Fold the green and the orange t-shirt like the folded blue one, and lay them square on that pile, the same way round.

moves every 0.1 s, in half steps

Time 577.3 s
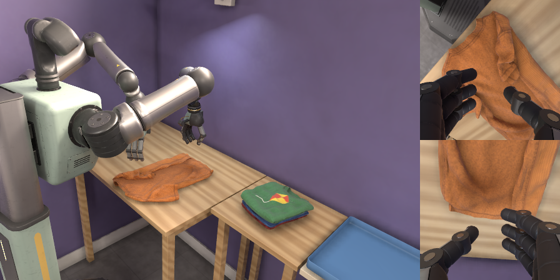C526 R497665583503600503420501560030t500476645i523523647m500523647r477523647e500576510 L441664540500600500507500600036t500528645i523474647m500474646r477474646e389564585

B500500485
B500501469
B500501454
B500501443
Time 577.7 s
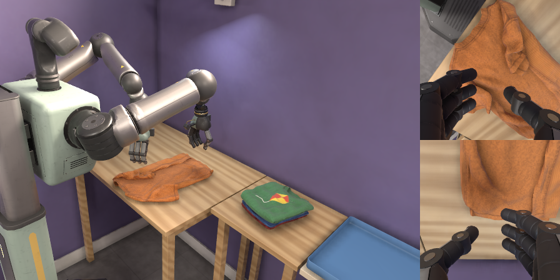C526 R507665571504600503426501568030t500476645i523523647m500523647r477523647e503576500 L447664534500600500518500598036t500528645i523474647m500474646r477474646e397564584

B501500434
B501501431
B500501432
B500501438
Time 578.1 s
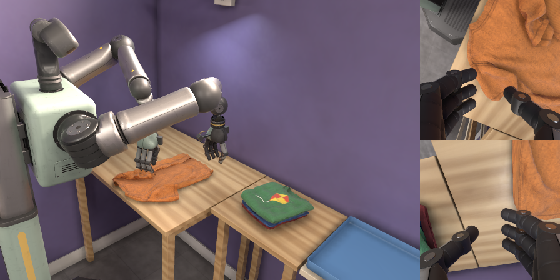C526 R524665542504600502442501581030t500476645i523523647m500523647r477523647e504576474 L457664519500600500538500593036t500528645i523474647m500474646r477474646e419564579

B500500447
B500500459
B500501475
R496498502499500498500
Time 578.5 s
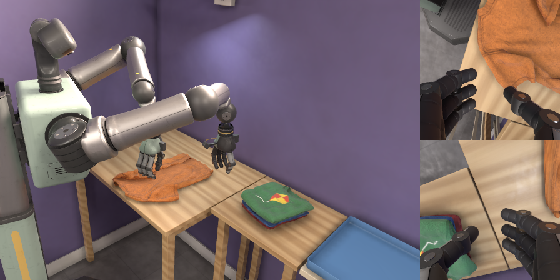C526 R530665526504600502451500587030t500475645i523523647m500523647r477523647e503576458 L461664510500600500547500588036t500528645i523474647m500474646r477474646e431564573

hold
hold
hold
hold
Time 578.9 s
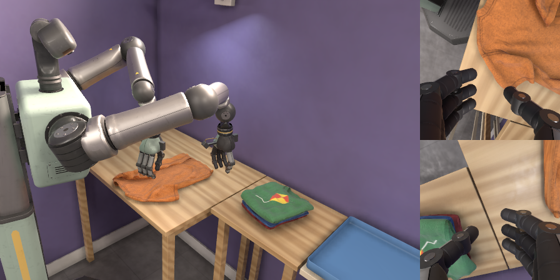C526 R530665527505600502451501587030t500475645i523523647m500523647r477523647e503576458 L461664511500600500547500588036t500528645i523474647m500474646r477474646e431564573

R496498497500498500500 L499498503500498500500
R495498498e496492504 L497498508500496500500
R491498496500494500500e495486503 L497500517500494500500
R487498493498492501500e496488500 L498500523500492500500
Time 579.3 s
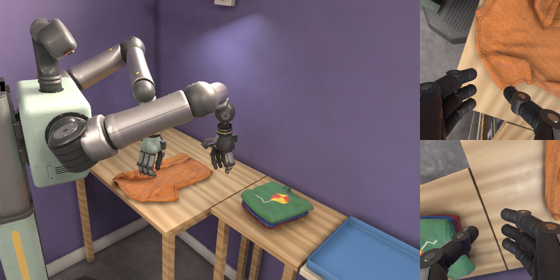C526 R529665526505600502448501585030t500475645i523523647m500523647r477523647e502574458 L461664513500600500544500590036t500528645i523474647m500474646r477474646e431565574

R484500490499490503500 L499498530501488497500t500499500i500501500m500501500r500501500
R484500490499488503500 L499500534501486497500
R480500487499484503500 L501500538502482499500
R479500486499482503500 L503500541500480500500t500499500i500501500
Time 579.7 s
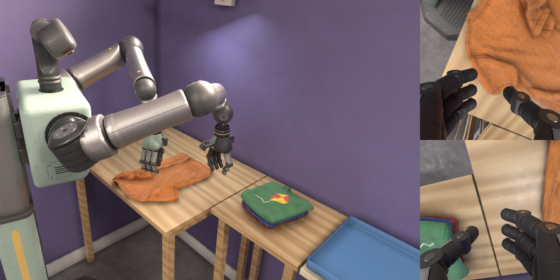C526 R525665524503600501439501579030t500475645i523523647m500523647r477523647e502573455 L461664521501600501533499594034t500527645i523475647m500475646r477475646e428565579

R479502484499482503500 L503498546499480498500
R477502485500482504500 L504498547501480497500t500499500m500501500r500501500
R474502484498480505500 L505500549502478499500
R474502484497478504500t500499500i500501500m500501500r500501500 L505500551502476499500
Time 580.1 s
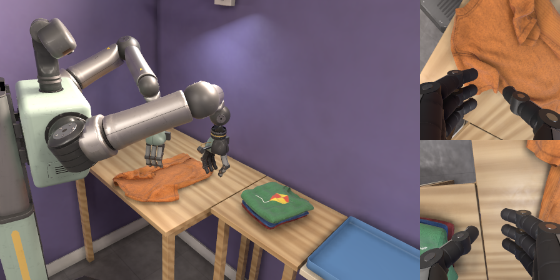C526 R521666520500600501428499570030t500475645i523523647m500523647r477523647e503572451 L463664531502600501518498598033t500526645i523475647m500476646r477476646e423566587

R474502484499478503500 L508500552501476497500
R474502484500478504500 L510500551501476497500t500499500i500501500
R474502484500480504500 L511500548501476497500t500497499i500502500m500501500r500501500
R476502483499480503500 L512498546501478497500t500499500i500501500e482500518
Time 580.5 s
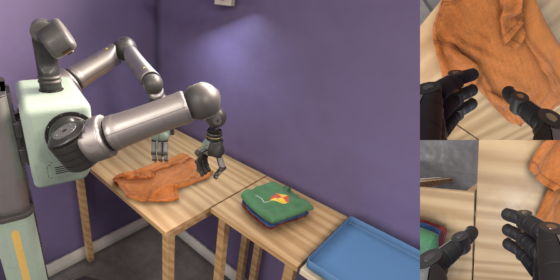C526 R515667517497600500418497557032t500475645i523524647m500524647r477524647e503572448 L465664542503600502499498600031t500525645i523477647m500476646r477476646e419568593

R477502485499480503500 L515498544502478499500
R476502487499480503500e498494496 L516498541502478499500
R476504487499480503500e497494499 L518500536501480497500
R479504490499482503500 L520500530501480497500
